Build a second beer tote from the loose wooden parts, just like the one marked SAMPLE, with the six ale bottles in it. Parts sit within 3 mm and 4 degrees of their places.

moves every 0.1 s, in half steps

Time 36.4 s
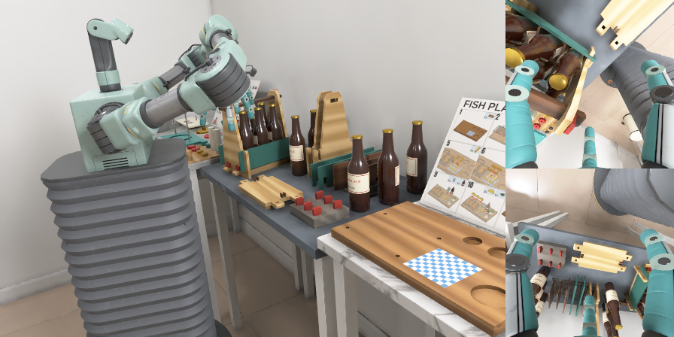C519 R473560540500600500485500599142t500418647i571541647m429541647e478524474 L473565629500600500516500401142t500582647i571459647m429459647e437524686

R497498500 L497498500
R497494500 L499494499
R497484500e500488500 L499484499e503488497
R499470499e500474500 L497470497e503472497
R497454497e500458500 L496454499e501458499
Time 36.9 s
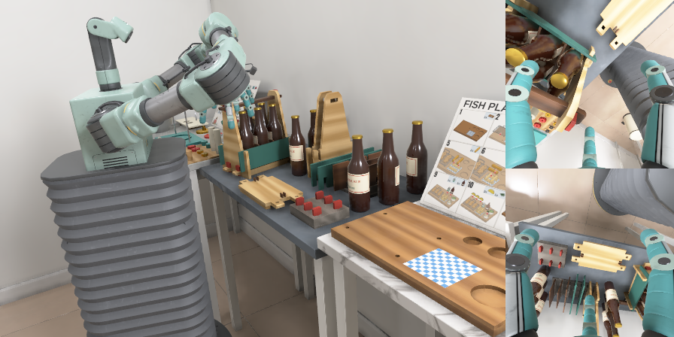C519 R473558540500600500485500599142t500418647i571541647m429541647e478522475 L474563629500600500516500401142t500582647i571459647m429459647e437522686

R497442497e500448500 L496442499e501448499
R496438499e499444501 L497438500e503444497
R497444500e500446500 L499442499e503448497
R497448500e501450501 L499448499e503452497
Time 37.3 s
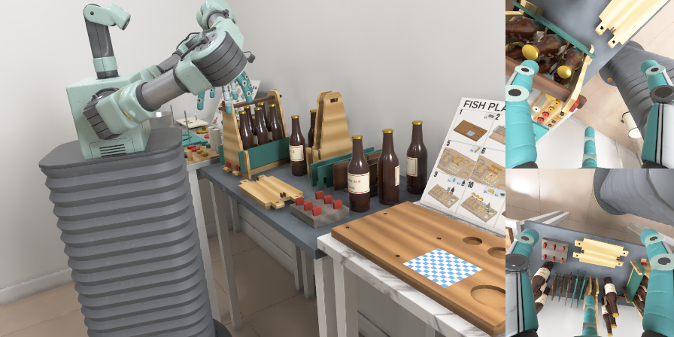C519 R473547540500600500485500599142t500418647i571541647m429541647e477512475 L473552629500600500515500401142t500582647i571459647m429459647e437512686

R499450499e501452501 L499450499e504452498
R499446499e500450500 L497446500e501450499
R497450500e501452501 L497448500e501452499
R497452500e501454501 L496450499e503454500
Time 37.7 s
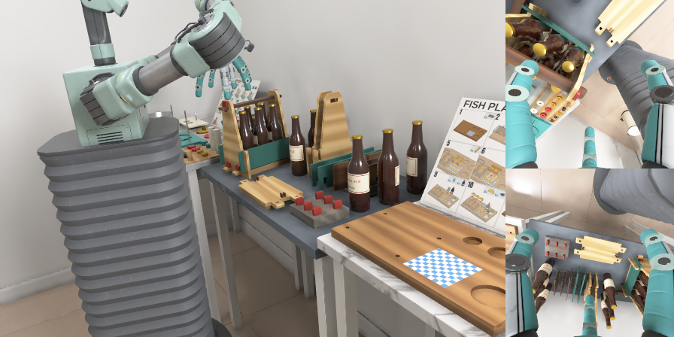C519 R474538540500600500485500599142t500418647i571541647m429541647e477503474 L474543629500600500516500401142t500582647i571459647m429459647e437502686

R496450499e501454501 L496450499e504454498
R497450500e500452500 L499450499e504452498
R497450500e500454500 L499452499e504452498
R499452499e500454500 L499452499e504454498
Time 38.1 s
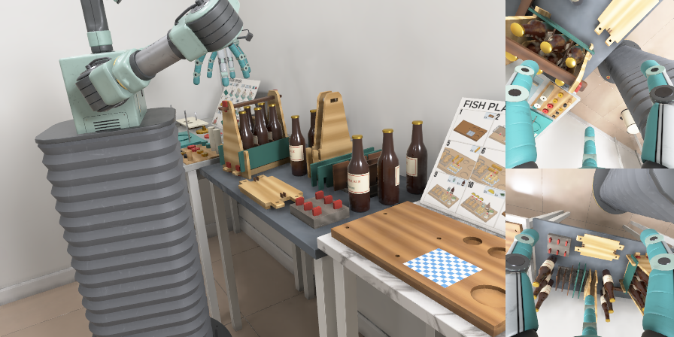C519 R473529540500600500485500599142t500418647i571541647m429541647e477494475 L474534629500600500516500401142t500582647i571459647m429459647e437494686

R497456497e503460500 L496456499e503458500
R496468499e504468498 L496468499e504466501
hold
hold
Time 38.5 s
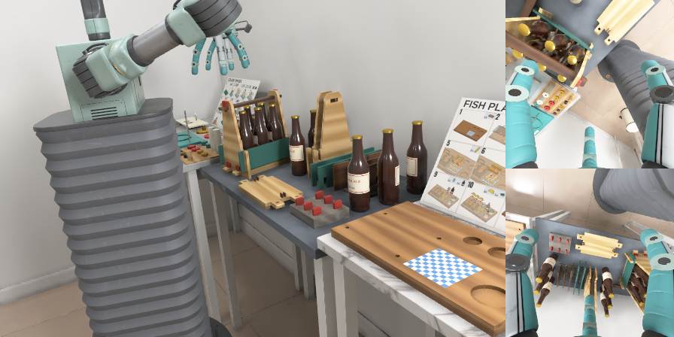C519 R473523540500600500485500599142t500418647i571541647m429541647e478487474 L473528628500600500516500401142t500582647i571459647m429459647e437487686

R499500499
hold
L499494499
hold
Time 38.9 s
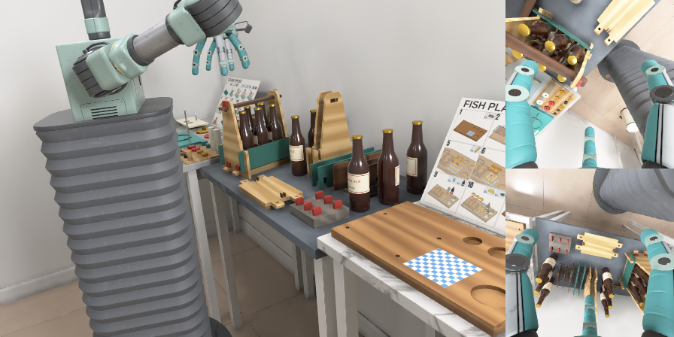C519 R474524540500600500485500599142t500418647i571541647m429541647e478488474 L474529629500600500516500401142t500582647i571459647m429459647e437487686

B501501501
B506505510
B515512526
B525520544
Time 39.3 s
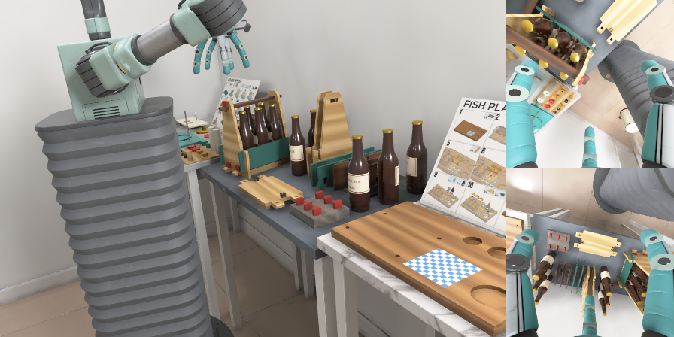C519 R476523544500600501481499598142t500418647i571541647m429541647e483488481 L473528632500600500519500402142t500582647i571459647m429459647e435487691

B532527556
B535531562
B535530560
B530525553
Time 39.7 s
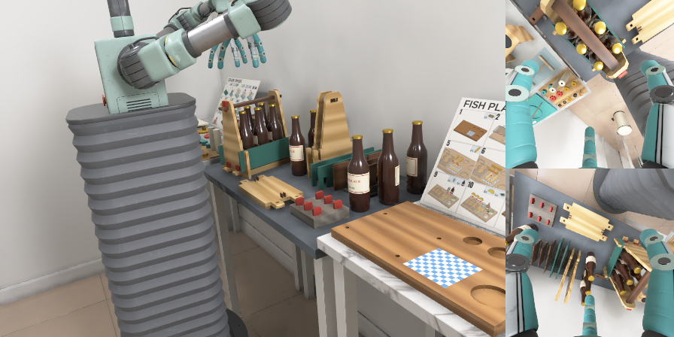C519 R490524575499600500466500594142t500418647i571541647m429541647e508488516 L474529662499600499534500406142t500582647i571459647m429459647e424487713

B522519539
B511510521
hold
hold
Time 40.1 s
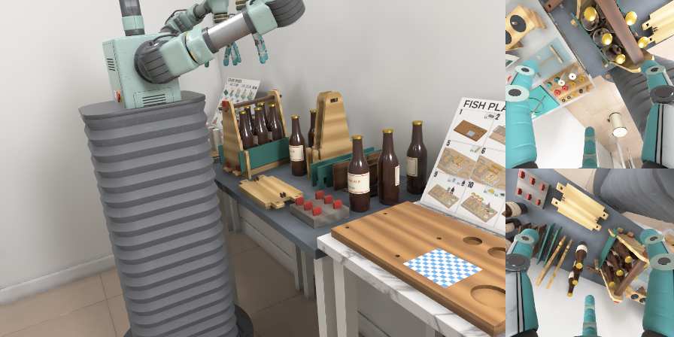C519 R493523593500600500457500590142t500418647i571541647m429541647e516488529 L468529678500600499543499410142t500582647i571459647m429459647e418487722

hold
hold
hold
hold
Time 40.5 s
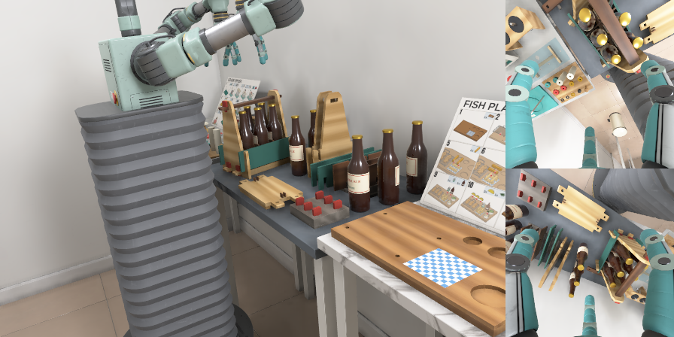C519 R494524591500600500457500590142t500418647i571541647m429541647e516488530 L469529676500600500543500410142t500582647i571459647m429459647e418487722

hold
hold
hold
hold
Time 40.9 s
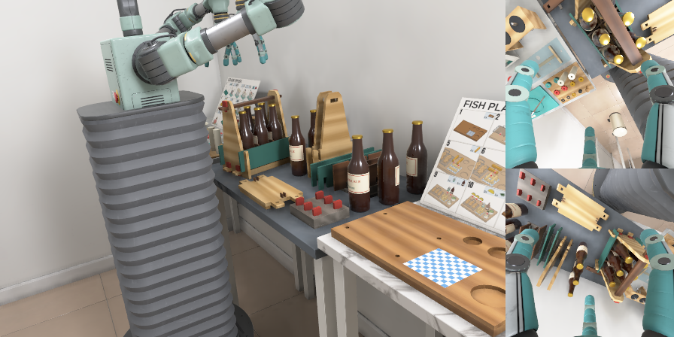C519 R494523592500600500457500590142t500418647i571541647m429541647e516488530 L469529677500600500543500410142t500582647i571459647m429459647e418487722

hold
R503500500500498500500t500501500i499500500m501500500
R510506498500490500500t500509500i492496500m508496500
R520512497500478500500t500512500i490494500m510494500
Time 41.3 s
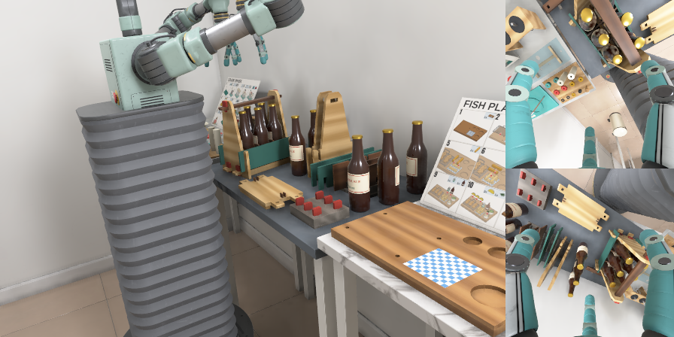C519 R495524592500600500455500590142t500421647i568540647m432540647e516488530 L469529677500600500543500410142t500582647i571459647m429459647e418487722

R530518492500466500500t500511500i491494500m509494500
R538520489500460500500t500508499i491495499m509495499
R539522488501456499500t500506500i491495500m509495500
R541524489501456499500t500505500i491495500m509495500
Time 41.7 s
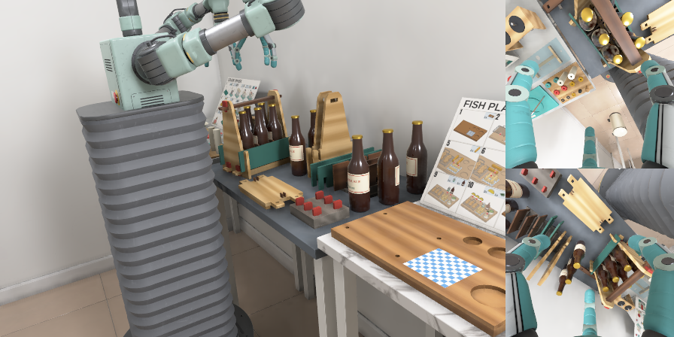C519 R501528591500600500436500577114t500434647i556532647m444532647e516489525 L469529677500600500543500410142t500582647i571459647m429459647e418487722

R539526491500454500500t500506500i490494500m510494500
R538526492500456500500t500507500i490494500m510494500
R538528492500456500500t500508500i490494500m510494500
R539530491500456497500t500508500i490494500m510494500
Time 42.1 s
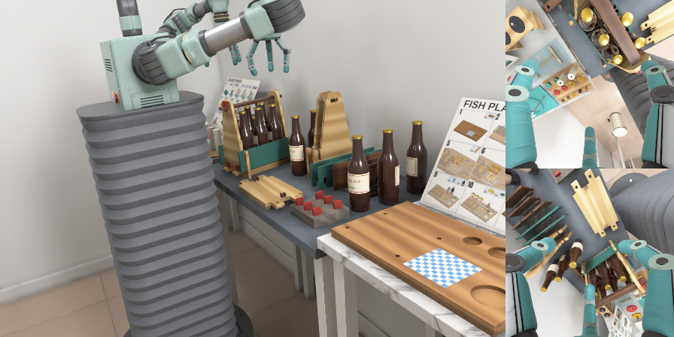C519 R509533589499600500417499556091t500442647i544526647m456526647e516491522 L469529677500600500543500410142t500582647i571459647m429459647e418487722

R539532491500454497500t500508500i490494500m510494500
R539532491501454499500t500508500i490494500m510494500
R539534491500454500500t500508500i489494500m511494500
R541534489500456500500t500511500i489494500m511494500
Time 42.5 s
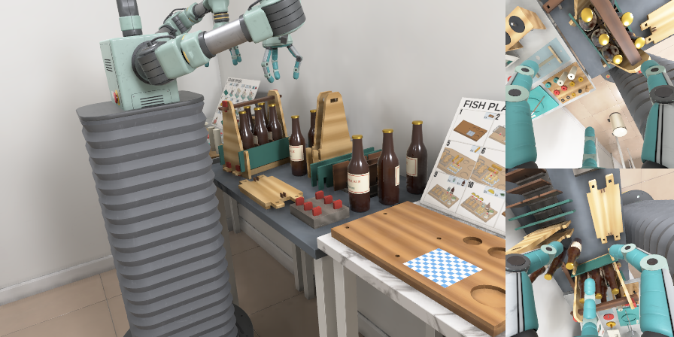C519 R517539588500600500404500529066t500452647i532519647m468519647e516494519 L469529677500600500543500410142t500582647i571459647m429459647e418487722

R539536491500456500500t500512500i490494500m510494500
R541536492501456499500t500512500i495497500m505497500
R541536492501454499500t500512500i496498500m504498500
R539536491501454499500t500507500
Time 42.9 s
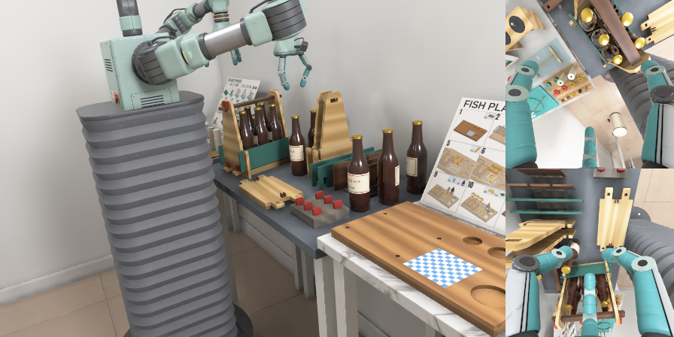C519 R525546586500600500400500501043t500467647i524514647m476514647e516496517 L469529677500600500543500410142t500582647i571459647m429459647e418487722

R539536491500456500500t500507497i488493495m512493495
R539538491499456499500t500503500i499499500m501499500
R539538491499456499500t500507498i492495497m508495497
R538538492501454499500t500514495i485491492m515491492
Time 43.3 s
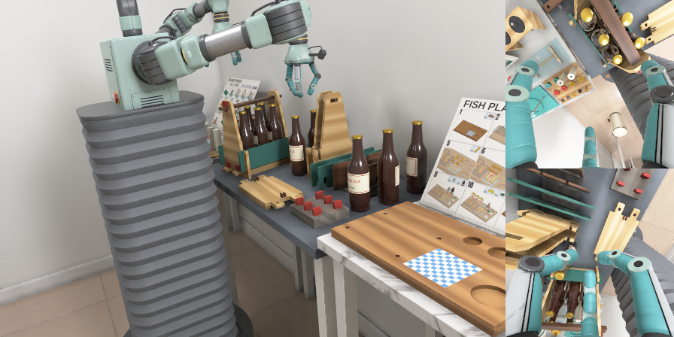C519 R532554585499600500404499473029t500473646i518510645m482510645e516499516 L469529677500600500543500410142t500582647i571459647m429459647e418487722

R538538492501454499500t500500501i502501500m498501500
R537540491501454499500t500496502i509505503m491505503
R537540491500456500500
R537540491500456500500t500498501
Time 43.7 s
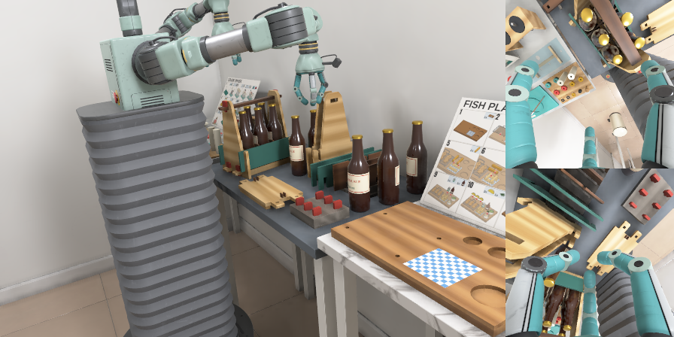C519 R540562583499600500415500447031t500475646i520511646m480511646e517502516 L469529677500600500543500410142t500582647i571459647m429459647e418487722

R537540494500456500500
R537540494500454497500
R535540492500454497500
R535540492501454499500
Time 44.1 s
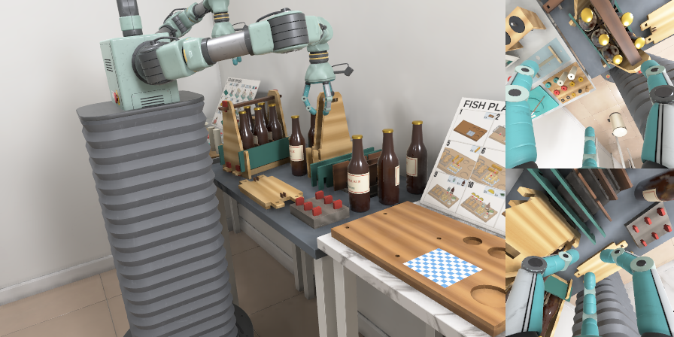C519 R547569582500600500434500425034t500474646i522512646m478513646e518505518 L469529677500600500543500410142t500582647i571459647m429459647e418487722

R535540492500456500500
R534542494500456500500
R532542492500456500500
R532542492501454499500
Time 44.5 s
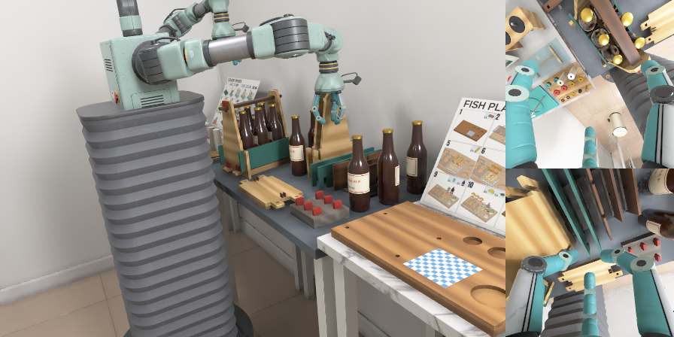C519 R554578581499600500458499409035t500474646i522512646m478513646e519509520 L469529677500600500543500410142t500582647i571459647m429459647e418487722

R532540492501454499500
R532542492501456499500
R532542492500456500500
R531542494500456500500
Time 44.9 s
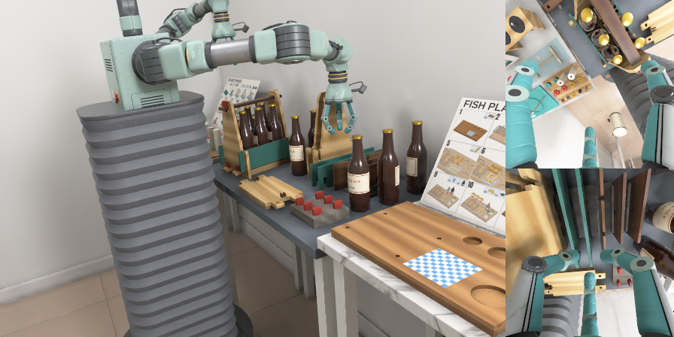C519 R560586579499600500485500401035t500474646i522512646m478513646e519513523 L469529677500600500543500410142t500582647i571459647m429459647e418487722

R531540494500454497500
R531542494501454499500
R530540492501454499500
R530542492500456500500
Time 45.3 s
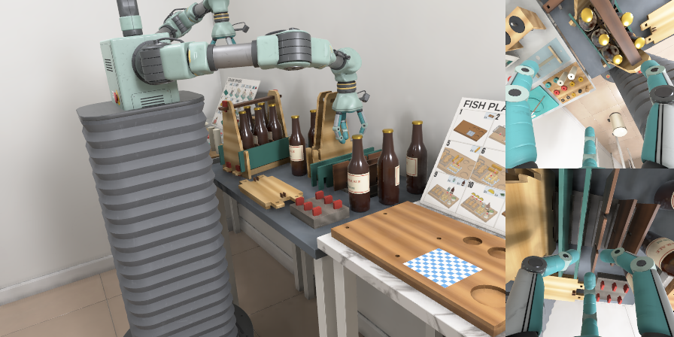C519 R566594578499600500514500401035t500474646i522512646m478513646e520517527 L469529677500600500543500410142t500582647i571459647m429459647e418487722

R530540492499456499500
R528540494499458499500
R524530495501466499500
R517522497501476499500
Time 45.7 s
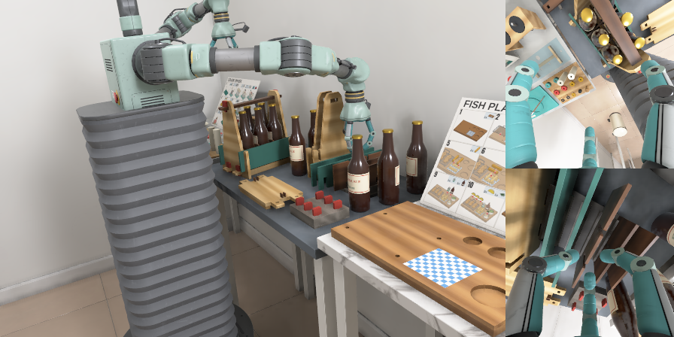C519 R572602577499600500539500408035t500474646i522512646m478513646e521522532 L469529677500600500543500410142t500582647i571459647m429459647e418487722

R508510497501486499500
hold
hold
hold
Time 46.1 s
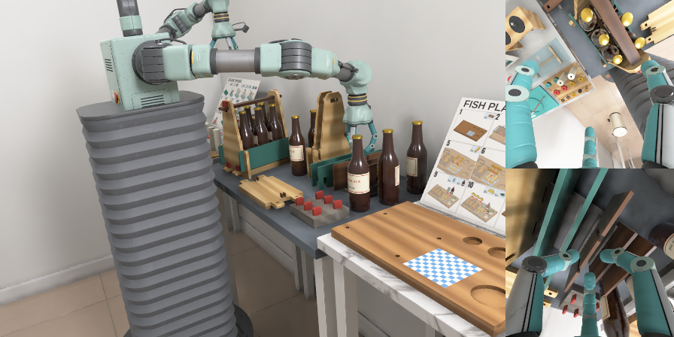C519 R573603577500600500545500411035t500474646i522512646m478513646e521523533 L469529677500600500543500410142t500582647i571459647m429459647e418487722

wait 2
R496496502
R494494500
hold
L496498499
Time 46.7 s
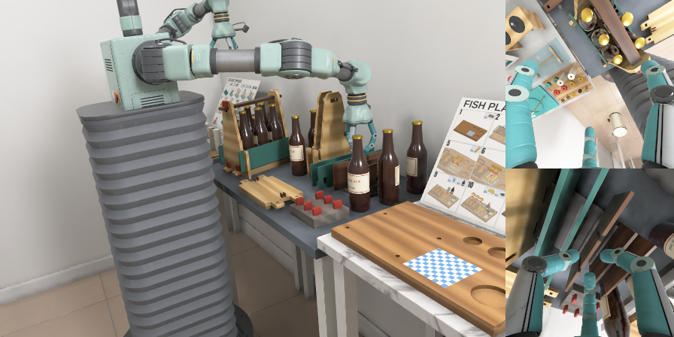C519 R573603577500600500545500410035t500474646i522512646m478513646e521523533 L469529677500600500543500410142t500582647i571459647m429459647e418487722

hold
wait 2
R497518497
R497536497
R496546499
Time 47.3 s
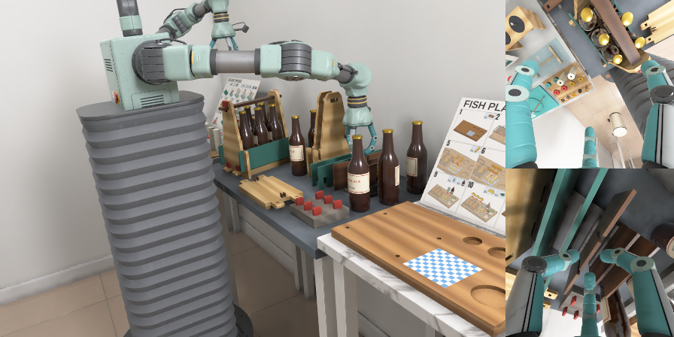C519 R573606577500600500544500410035t500474646i522512646m478513646e521525534 L469529677500600500543500410142t500582647i571459647m429459647e418487722

R496538502
R496524502
hold
hold
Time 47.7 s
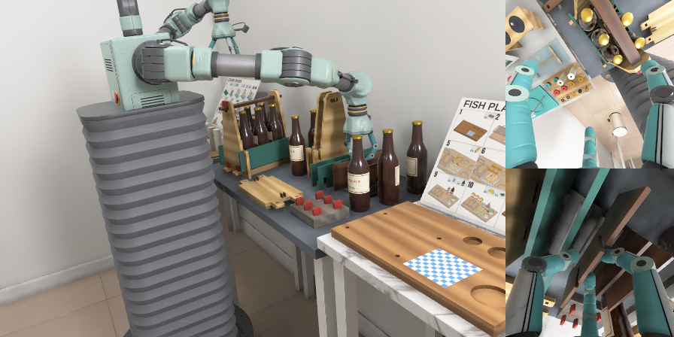C519 R573612577500600500544500410035t500474646i522512646m478513646e521528535 L469529677500600500543500410142t500582647i571459647m429459647e418487722

hold
Rt500506501i496498501m504498501
Rt500507501
Rt500508500i496498501m504498501
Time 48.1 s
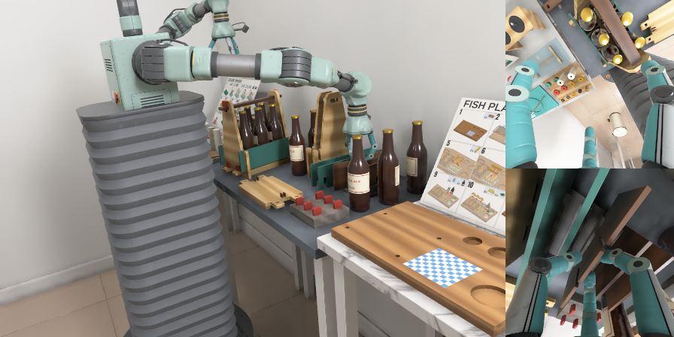C519 R573612577500600500544500410027t500480647i519511647m481511647e521528535 L469529677500600500543500410142t500582647i571459647m429459647e418487722

Rt500510498i495497500m505497500
Rt500511497i495497499m505497499
Rt500511497
Rt500510497
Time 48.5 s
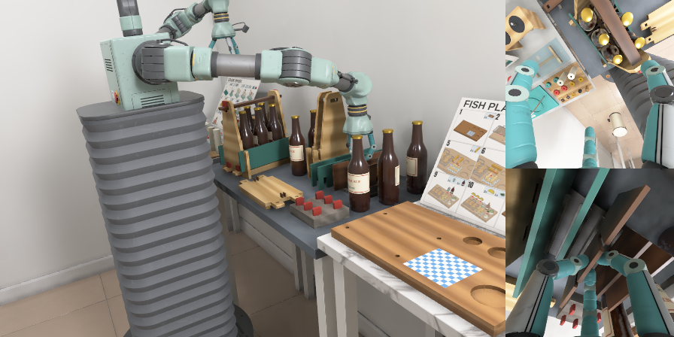C519 R573612577500600500544500410014t500490645i515509647m485509647e521528535 L469529677500600500543500410142t500582647i571459647m429459647e418487722

Rt500510497i496497499m503498499
Rt500510497i495495499m505495499
Rt500511496i496494499m504494499
Rt500510495i496491498m503492499
Ri496489496m504489497
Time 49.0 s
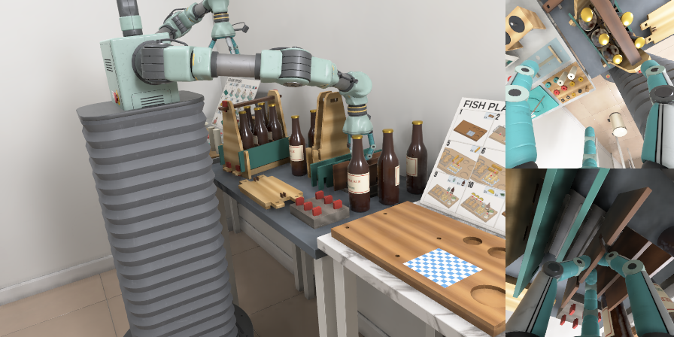C519 R573612577500600500544500410012t500493646i514511648m486511648e521528535 L469529677500600500543500410142t500582647i571459647m429459647e418487722

Rm505489496
R496494499
R496470499
R496442499500502500500
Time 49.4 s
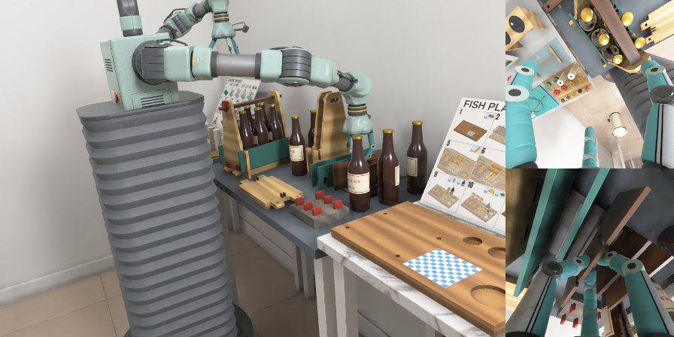C519 R573610577500600500545500410011t500492646i514509648m486509648e521527535 L469529677500600500543500410142t500582647i571459647m429459647e418487722

R494418497500508500500
R489408495500518500500
R476408491500530500500
R464414491500538500500
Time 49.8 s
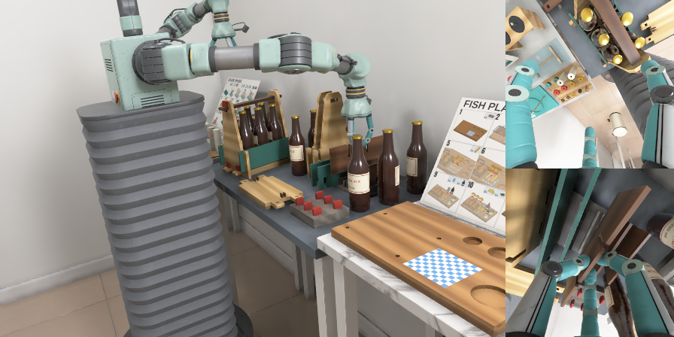C519 R572595576500600500535500406011t500492646i514509648m486509648e521518529 L469529677500600500543500410142t500582647i571459647m429459647e418487722

R446430493500544500500
R431446497500546500500
R417462500499546501500
R411474503499544501500
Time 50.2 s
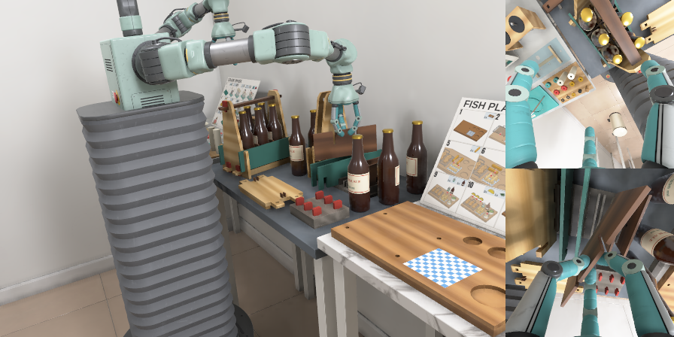C519 R560585575501600500508500400011t500492646i514509648m486509648e519511520 L469529677500600500543500410142t500582647i571459647m429459647e418487722

R407484505499544501500
R405490503500546500500
R404494505500546500500
R404496505501546501500
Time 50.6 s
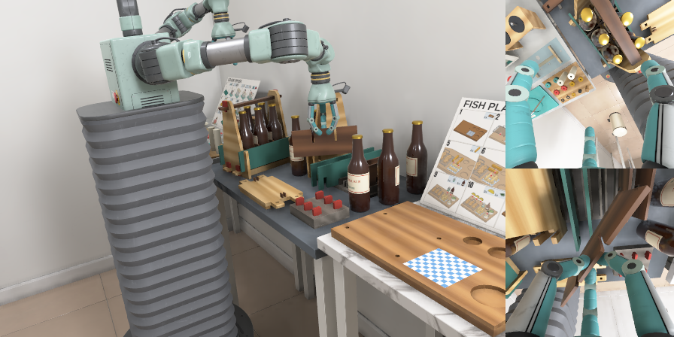C519 R544583576501600500480500402011t500492646i514509648m486509648e516511513 L469529677500600500543500410142t500582647i571459647m429459647e418487722

R404496505501546501500
R402498503501546501500
R402500503499546501500
R404502502499546501500
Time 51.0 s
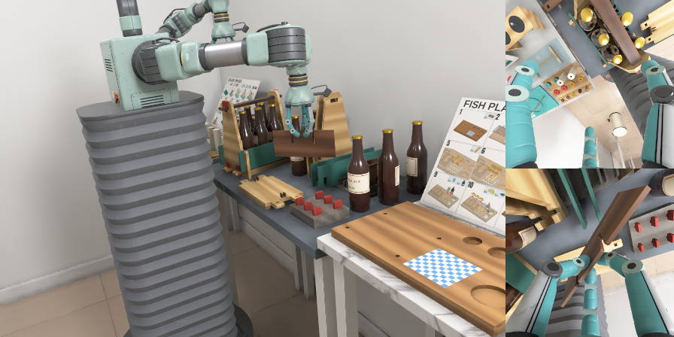C519 R526583577500600500453500412011t500492646i514509648m486509648e515513509 L469529677500600500543500410142t500582647i571459647m429459647e418487722

R407506502499546501500
R407510502500546500500
R411520500500546500500
R414530500500546500500
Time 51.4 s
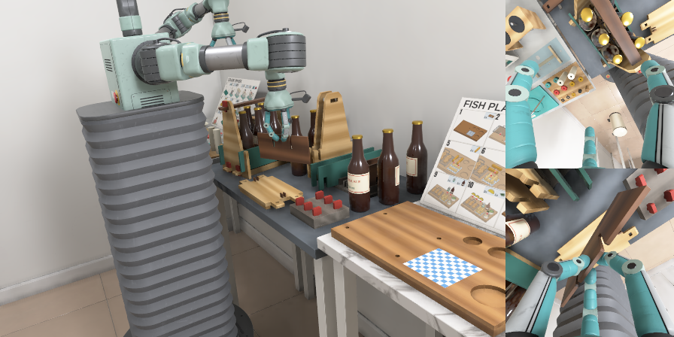C519 R510586578501600500430500429011t500492646i514509648m486509648e515517509 L469529677500600500543500410142t500582647i571459647m429459647e418487722

R425546500501546501500
R438556501501544501500
R458566501500536500500
R473566499499526501500
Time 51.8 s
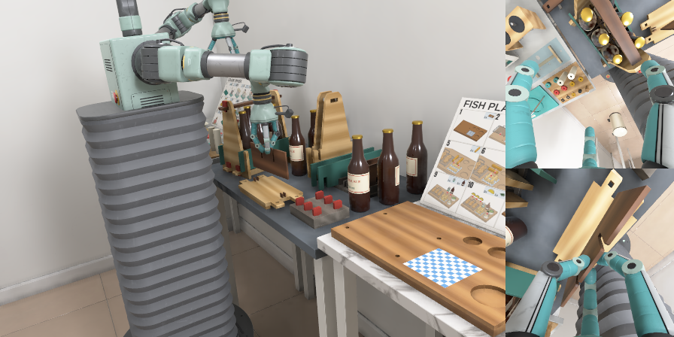C519 R498596578500600500413500450011t500492646i514509648m486509648e515526511 L469529677500600500543500410142t500582647i571459647m429459647e418487722

R486546497500516500500
R493520499
hold
hold
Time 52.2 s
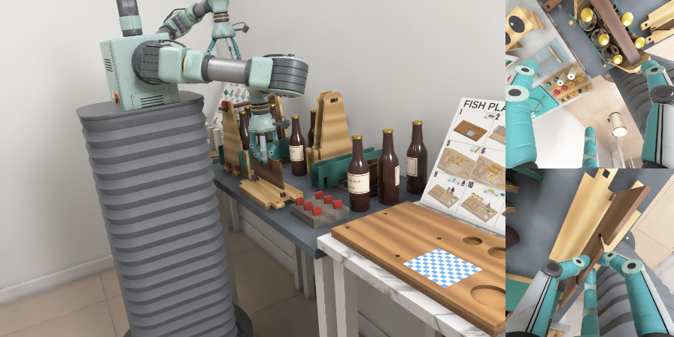C519 R497602578500600500410500457011t500492646i514509648m486509648e515531511 L469529677500600500543500410142t500582647i571459647m429459647e418487722

R499512499500500503500
R499526499502500504500
R500532497
R499526499
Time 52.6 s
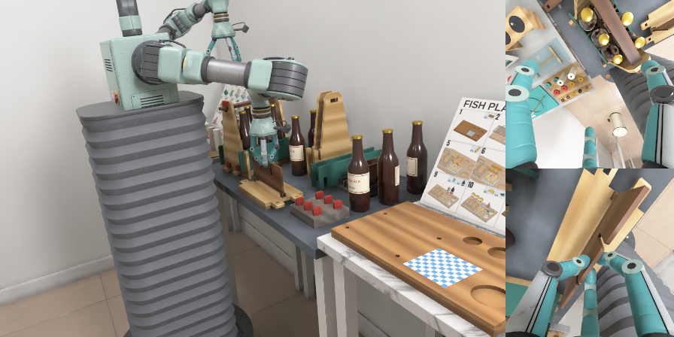C519 R497606578498600500410498457011t500492646i514509648m486509648e514533511 L469529677500600500543500410142t500582647i571459647m429459647e418487722

R499516499
hold
hold
hold
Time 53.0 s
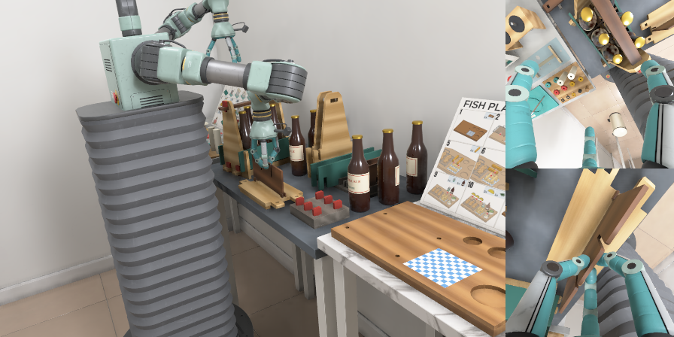C519 R497607578498600501410499457009t500492647i513508647m488508647e514534511 L469529677500600500543500410142t500582647i571459647m429459647e418487722

hold
R497492497496500499500
R496478499493500496500
R496472499491500495500
R497472500490502493500
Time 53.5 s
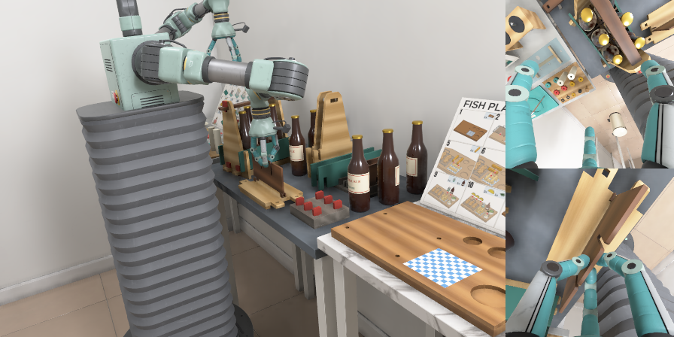C519 R497605578500600497410499457009t500491647i513508647m488508647e515533513 L469529677500600500543500410142t500582647i571459647m429459647e418487722

R496482499
R497488500
R497494500499500499500
hold
